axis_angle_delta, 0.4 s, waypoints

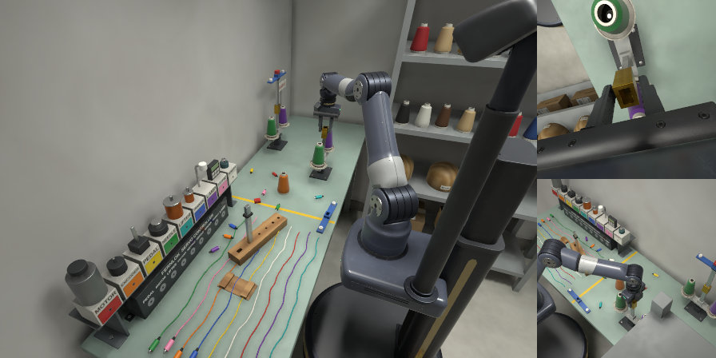R 389 -458 243, 0 -1 -100, 100 1 0, 35. Base. Camera 125 785 830, 34 -75 -57, -92 -40 -2

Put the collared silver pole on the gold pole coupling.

position: 0.1 0.1 0.7; gripper: 3.8
